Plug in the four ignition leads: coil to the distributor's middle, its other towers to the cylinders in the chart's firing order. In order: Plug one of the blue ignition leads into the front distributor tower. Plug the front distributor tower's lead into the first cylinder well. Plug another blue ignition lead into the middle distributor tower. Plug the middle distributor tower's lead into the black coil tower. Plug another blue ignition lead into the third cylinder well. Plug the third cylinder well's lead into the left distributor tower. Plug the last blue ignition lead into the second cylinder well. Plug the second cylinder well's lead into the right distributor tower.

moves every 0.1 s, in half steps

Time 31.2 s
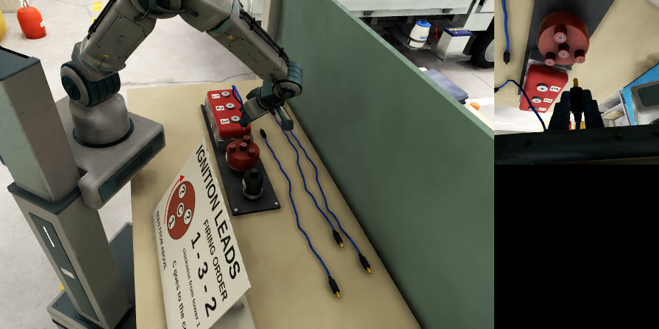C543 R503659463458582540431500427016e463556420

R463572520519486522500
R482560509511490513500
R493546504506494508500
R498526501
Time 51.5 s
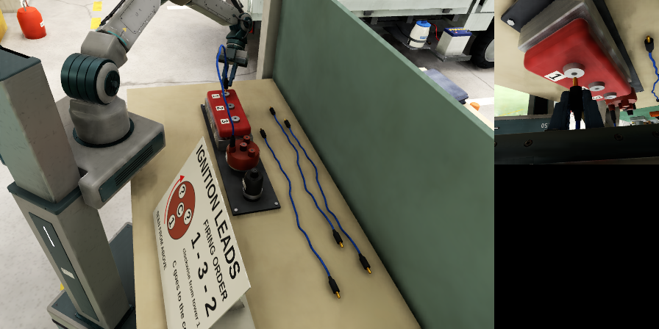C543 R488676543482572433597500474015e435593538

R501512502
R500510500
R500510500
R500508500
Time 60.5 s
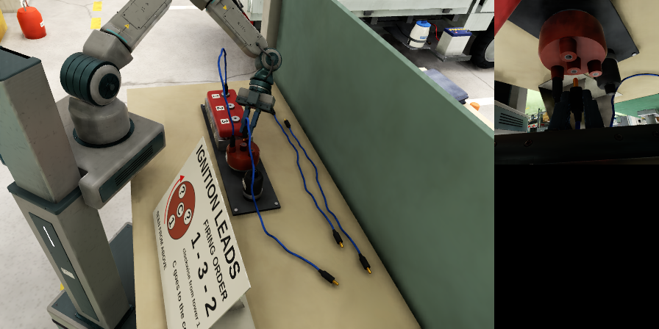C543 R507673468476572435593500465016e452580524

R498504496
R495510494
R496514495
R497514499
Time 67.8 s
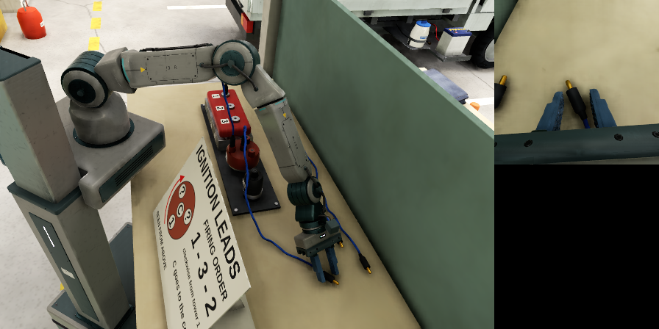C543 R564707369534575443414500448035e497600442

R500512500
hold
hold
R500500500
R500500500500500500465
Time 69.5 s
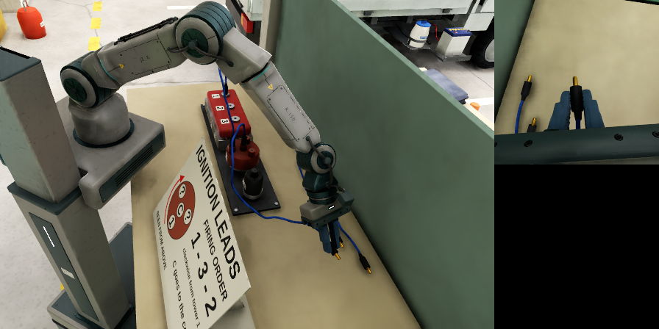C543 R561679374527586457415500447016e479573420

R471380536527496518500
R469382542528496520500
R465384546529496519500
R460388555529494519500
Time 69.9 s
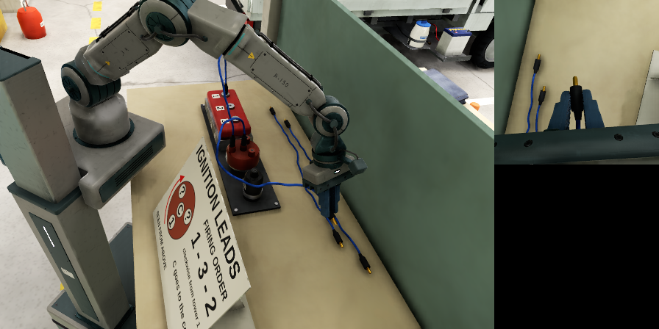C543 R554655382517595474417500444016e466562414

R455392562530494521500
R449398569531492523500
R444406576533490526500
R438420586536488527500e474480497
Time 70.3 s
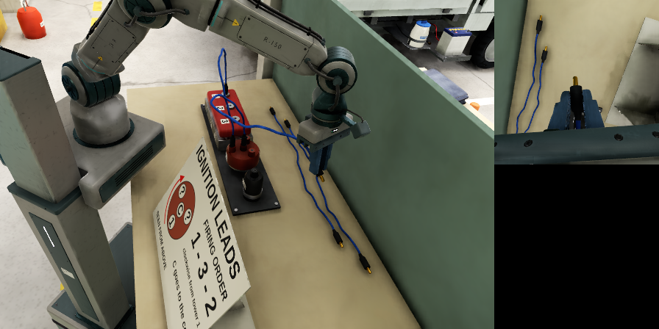C543 R544634396503600495420500440016e458555414

R431438596537486531500e479486497
R425466601539484534500e489494496
R422498605540484536500e501504493
R430538599539484539500
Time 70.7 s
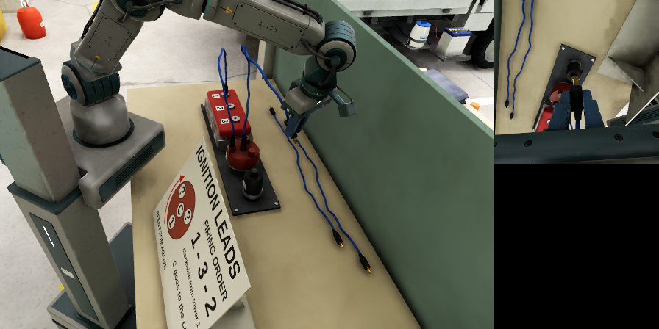C543 R530627416481596520427500431016e455553414

R439572585536486538500
R451596568533488535500
R460606555529490532500
R467610543525492528500
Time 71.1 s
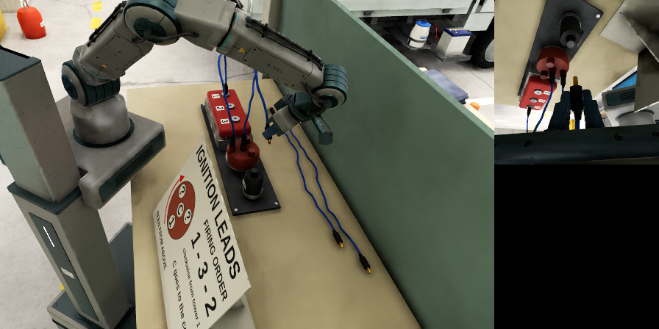C543 R519644431456581538434500425016e464563409

R476610532521494525500
R482598522516496519500
R487582515513498514500
R493562508509498509500
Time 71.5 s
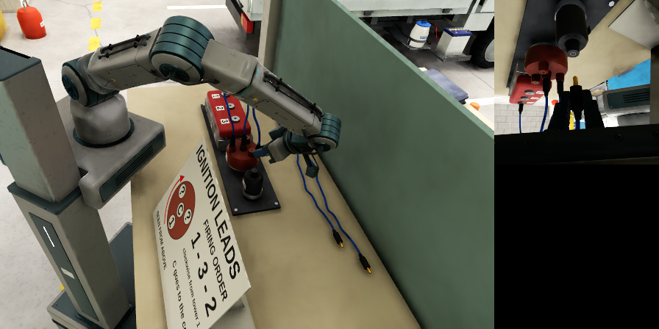C543 R515664436443568546437500423016e473578404

R495546504
R499524503501500502500
hold
R500500500500500500500
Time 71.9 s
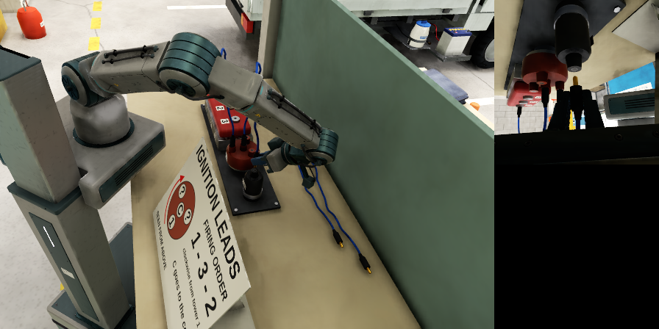C543 R515671437442566547437500422016e476583403

hold
hold
R500506500
R500512500
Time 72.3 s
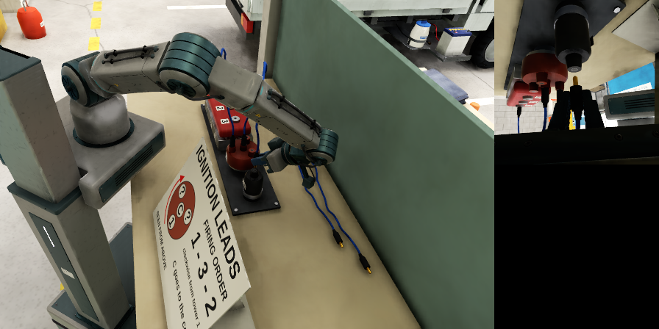C543 R515671437441566547437500422016e476584403

R500516500
R500516500
R500514500
R500510500
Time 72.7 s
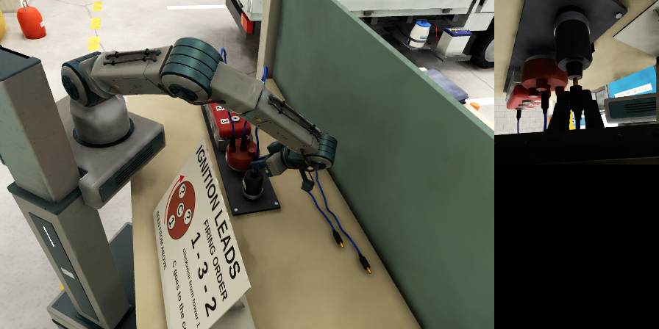C543 R515674437441566547437500422016e477586403

R498506501
hold
hold
hold
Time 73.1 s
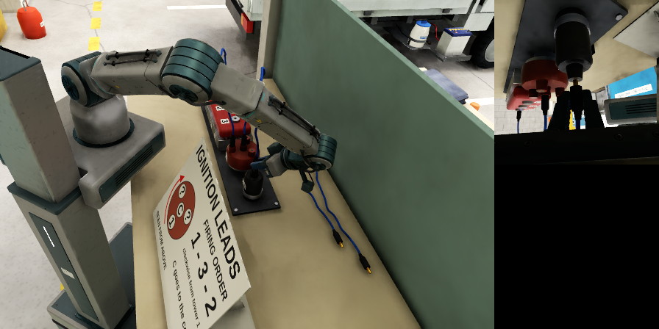C543 R515675437442566547437500422016e477586403

R500510500
R500518500
R500522500
R500520500
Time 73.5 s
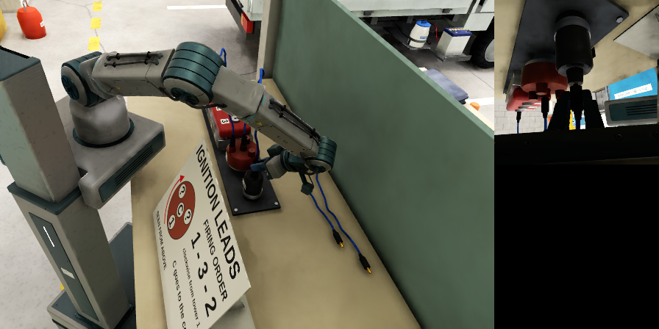C543 R515676437441565548437500422016e478588402

R500522500
R500518500
hold
hold
R498508501
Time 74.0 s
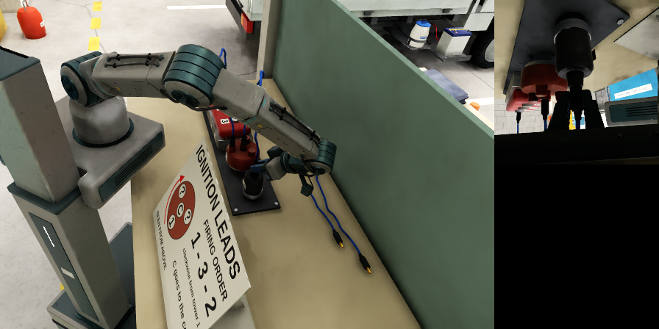C543 R515677437441565548437500422016e478589402

R498500501
R498498501
hold
hold
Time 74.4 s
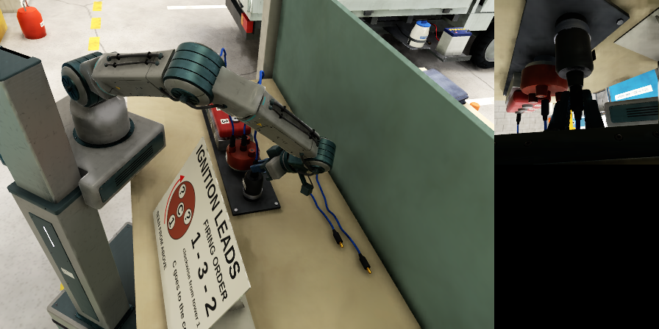C543 R515677437442566547437500422016e478588402

R500498500500500500515
R500500500501500502509
hold
hold
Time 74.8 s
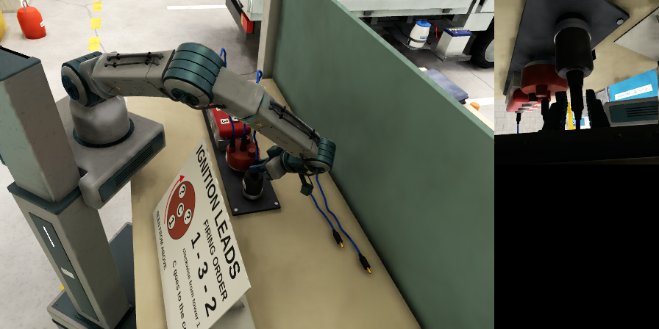C543 R515677437441566547437500422025e478588402

hold
hold
hold
hold
hold
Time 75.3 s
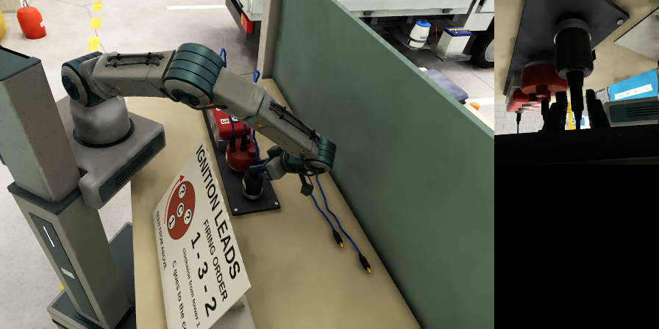C543 R515677437441566547437500422025e478588402

R522478487498504496500
R547460477495512494500
R575458490484532486500
R592472515473550477500
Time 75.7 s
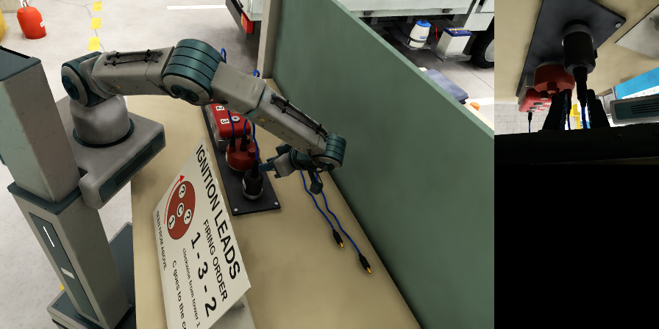C543 R521672434446569549433500426025e477585403

R596484538464560473500
R593496550458564474527
R583504555456564479500
R574508560456566484500
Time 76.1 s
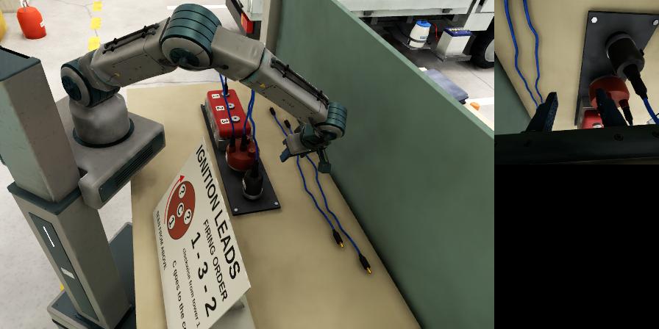C543 R542670443484589542406499466052e476573414

R559512562457568490500
R547514564460568495500
R532518565462570501500
R519522566464572504500
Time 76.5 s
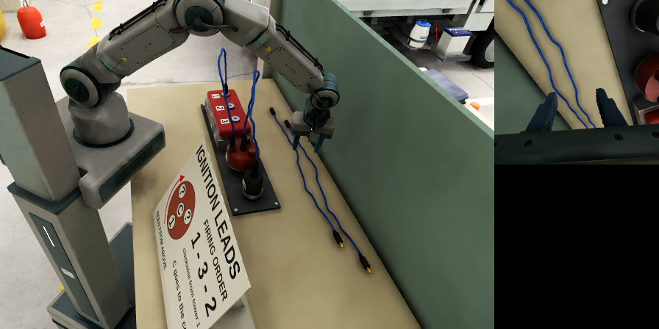C543 R553673456501598518401499514052e479566437

R503524570470574508500
R489526572476576510500
R477530571479576512500
R468530576482576513500
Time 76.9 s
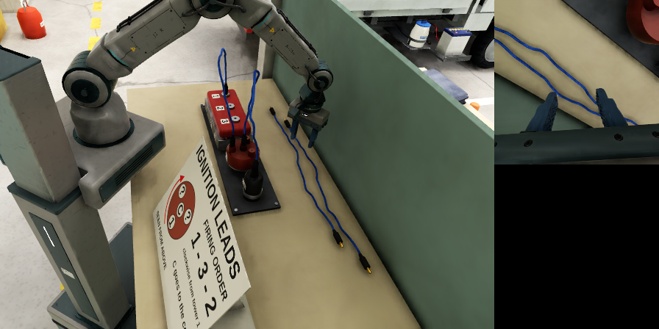C543 R552677468500600501418499558052e482567460

R460532577486576513500e505524578
R456532579491578513500
R453532581494578514500
R453530585494578514500
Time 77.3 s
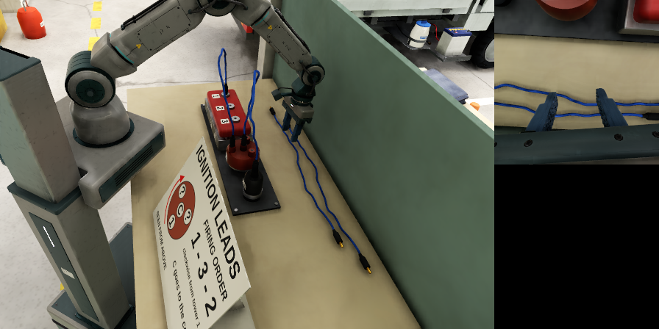C543 R543685487487599496467499594052e483572475

R453530590496578515500
R454528592498578514500
R457524594503578516500
R464518600505578515500
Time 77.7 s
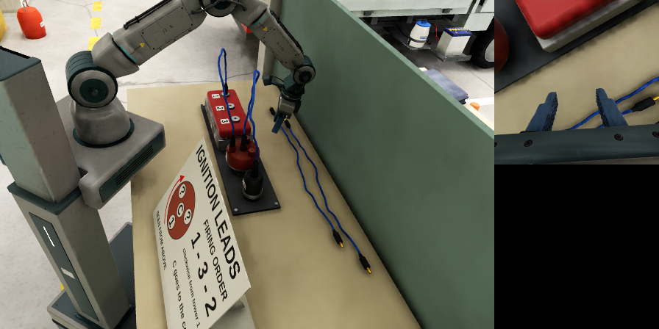C543 R533690506476597505522500598052e482577486

R475510604509578518500
R486504607511576519500
R502498613517574521500
R514494616521572521500
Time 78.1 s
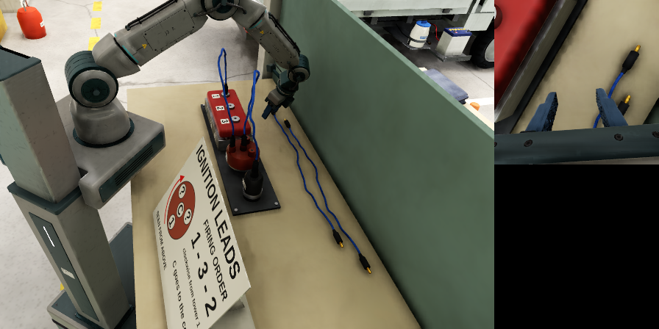C543 R530692528472592527569500572052e483582490

R527496614525570519500
R534504601528564515500
R532522575526552512500
R526538545521538507500
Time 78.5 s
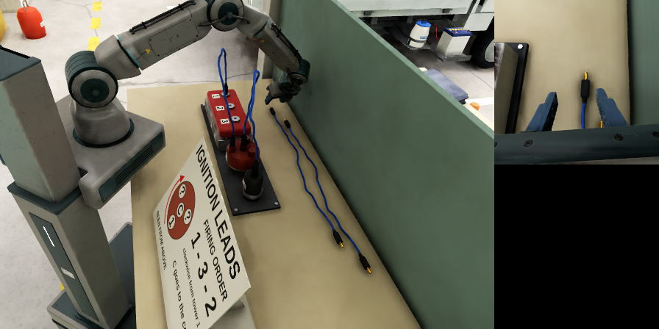C543 R535692547478583551592501539052e486589490

R514530520512522503500
R507512505
hold
hold
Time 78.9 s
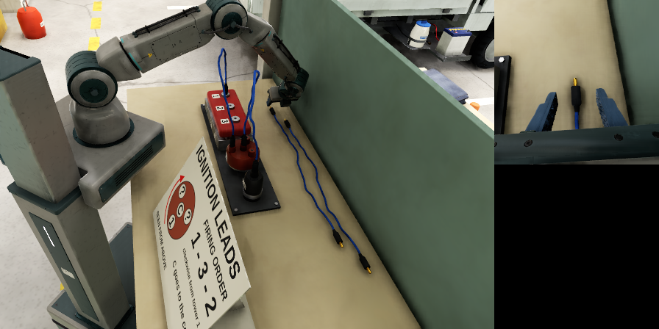C543 R538697551483579559596501526052e488592489

R494520510499502498473
R489540519499504498500
R489550519500504500500
R495544509
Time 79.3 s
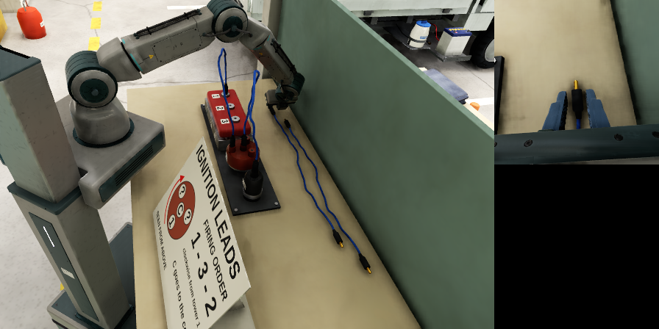C543 R536703554485579560597500524025e489596491

R499532503
R500522500
R500512500
hold
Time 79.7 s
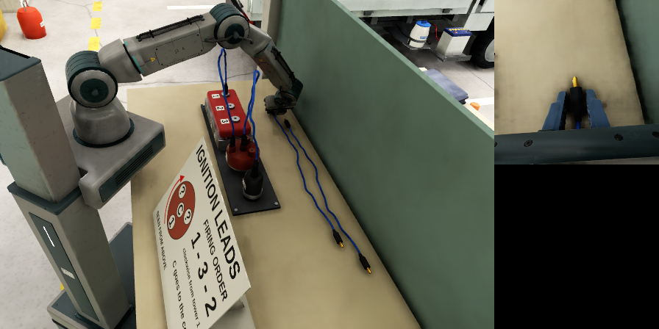C543 R536708554485579560597500524025e490600491

R500500500
R500500500500500500475
hold
hold
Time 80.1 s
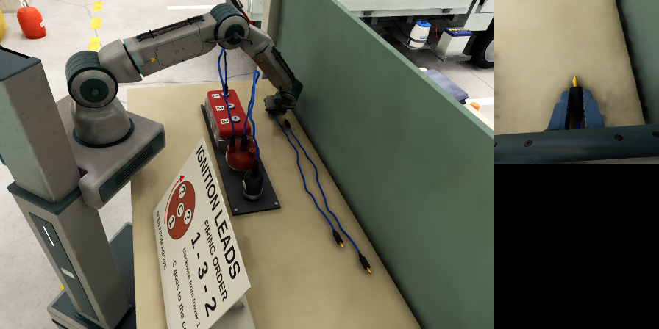C543 R536708554485579560597500524016e490600491

hold
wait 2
R498468496493502499500
R496434493485506496500
R493402486471510492500
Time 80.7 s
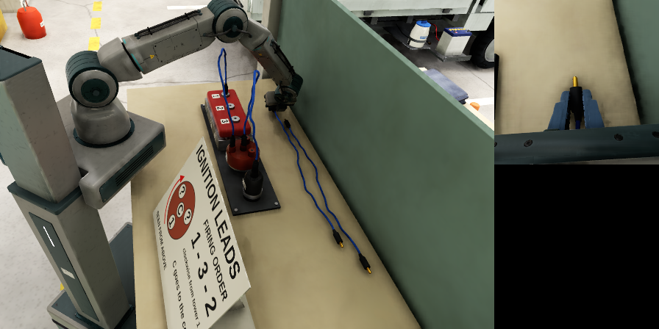C543 R536702553487582556598500522016e487593492

R484396477458514492500
R483394470452516492500
R481398465448518494500
R482402458446520495500
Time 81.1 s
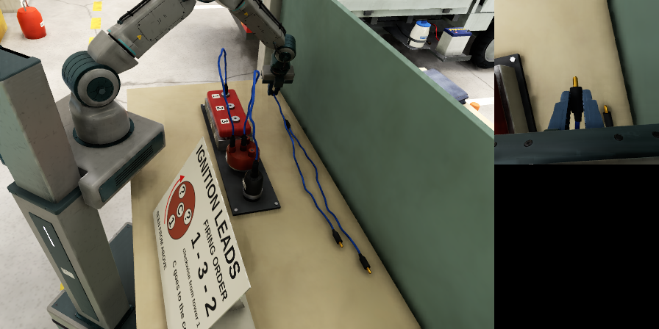C543 R533684549495594534599500513015e469574504

R482404453445520496500
R482406444445520498500
R484406435446520500500
R484410417445520502500
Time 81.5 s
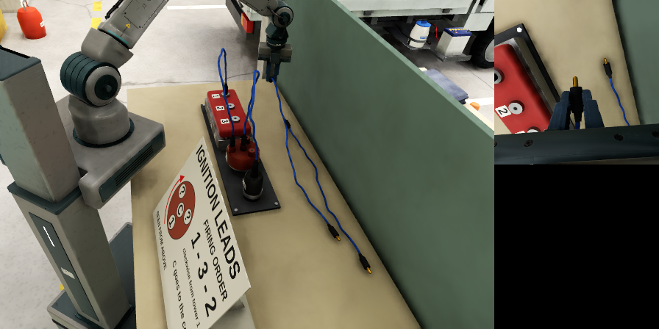C543 R528663536500600494600500497015e454567513

R480416405446520504500
R469442395447522506500
R453472394446522508500
R432510411445520511500
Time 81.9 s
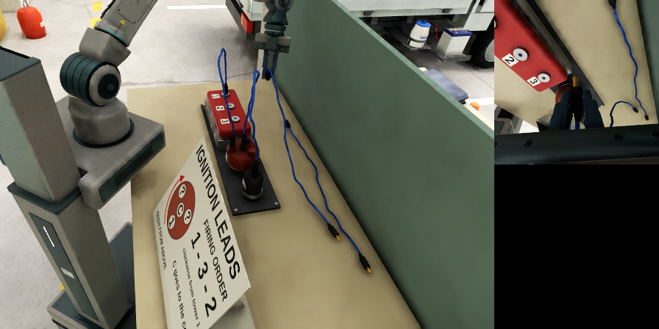C543 R522651516492591460598500482015e448567516

R418540433446520513500
R413562454451518513500
R418574469455516513500
R435574481465512510500
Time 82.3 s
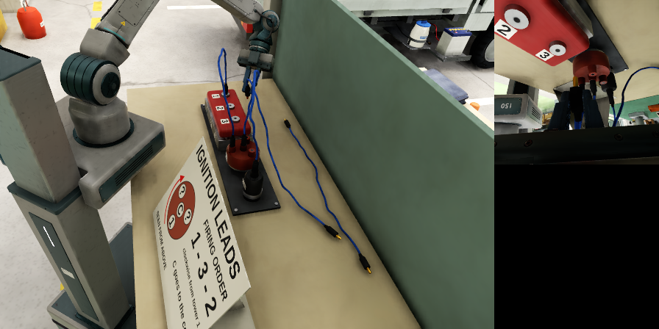C543 R505661505478571434595500469015e443577527

R454568489475508508500
R474556493485506505500
R487542495491504504500
R497524499
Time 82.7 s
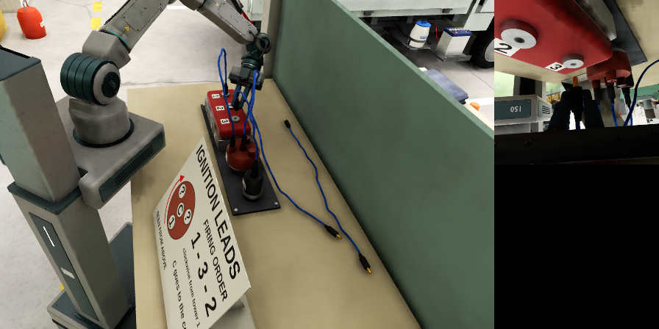C543 R499673504472561426594500465015e444588533

hold
R500500500
hold
hold
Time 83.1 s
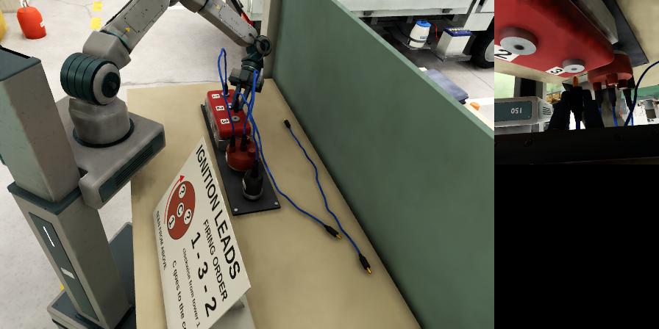C543 R499674504472561426593500464015e444589533

R499508498
R496514497
R496518497
R499514498
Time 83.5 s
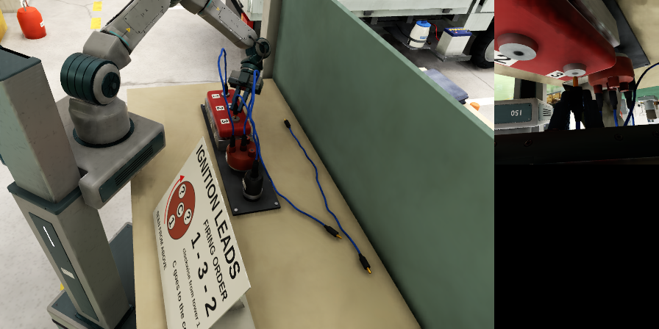C543 R498677503472561426593500464015e445591533

R500514500
R500512500
R500508500
hold
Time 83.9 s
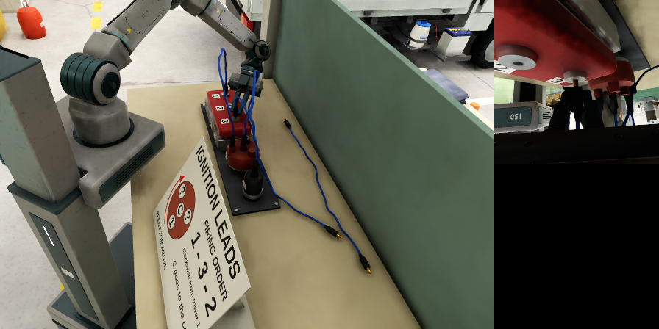C543 R498679504472561426594500465015e445592534

R499502498
hold
R499504498
R499510498
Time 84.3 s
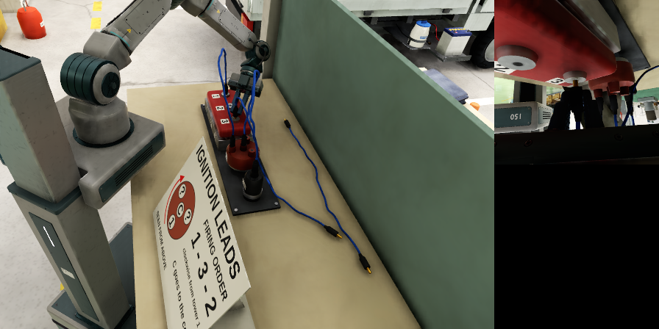C543 R498679504472561426594500465015e445592534

R499516498
R499520498
R499520498
R499520498500500500500
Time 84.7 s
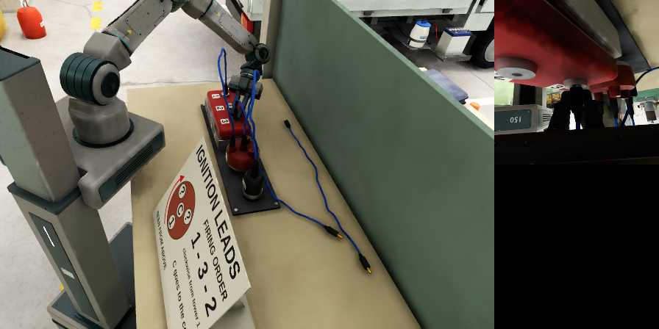C543 R498682504472560425594500465015e446594534

R499518498
hold
hold
R499506498
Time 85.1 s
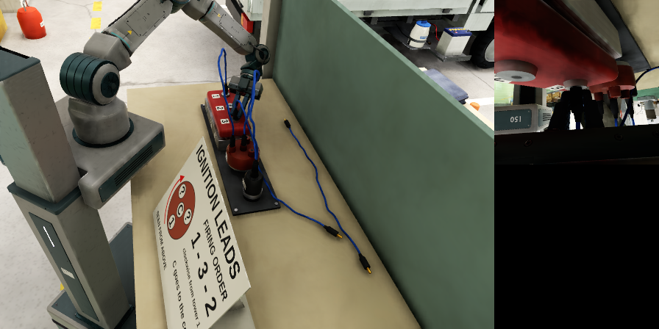C543 R498682504471559425593500464015e446595535

R499498498
hold
R499496498
hold
